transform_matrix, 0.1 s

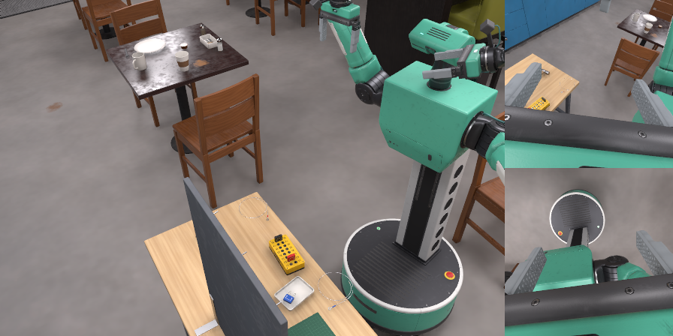R 373 -185 735, 0 0 -100, 0 -100 0, 110. L 323 110 744, 29 -90 -34, -95 -30 -3, 110. Base. Camera 1386 650 1363, -46 -60 -65, -75 65 -7
right matrix: 1.000 0.001 0.004 0.373 0.001 -1.000 -0.004 -0.185 0.004 0.004 -1.000 0.735; gripper: 0.110
left matrix: 0.076 -0.953 0.292 0.323 -0.329 -0.301 -0.895 0.110 0.941 -0.028 -0.337 0.744; gripper: 0.110
base: 0.000 0.000 0.000

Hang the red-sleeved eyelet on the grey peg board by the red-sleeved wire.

right matrix: 1.000 0.000 -0.001 0.381 0.000 -1.000 0.000 -0.188 -0.001 0.000 -1.000 0.732
left matrix: 0.081 -0.954 0.290 0.332 -0.332 -0.300 -0.894 0.107 0.940 -0.024 -0.341 0.742
base: 0.037 -0.004 -0.088
